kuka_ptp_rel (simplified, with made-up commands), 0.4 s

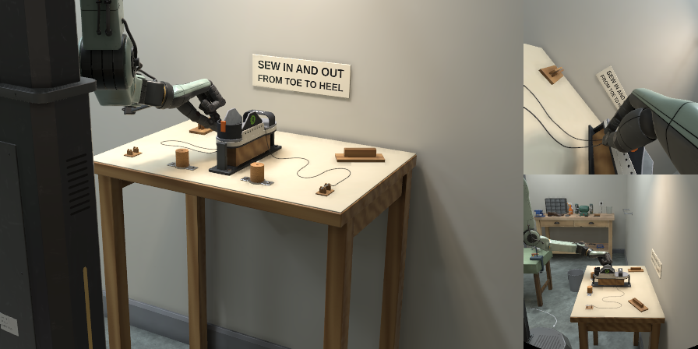R joints -36 -2 78 -81 -54 75, 578 123 888, 50 -42 -76, 84 0 55, 0, tips 18 47 150, 22 63 151, 8 53 82, -13 49 72. Torso joints 817. Base. Camera -889 -977 1380, 79 52 -33, 55 -83 1

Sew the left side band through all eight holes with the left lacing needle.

PTP_REL {A1 0.65, A2 0.54, A3 1.77, A4 5.54, A5 -0.59, A6 -6.64}
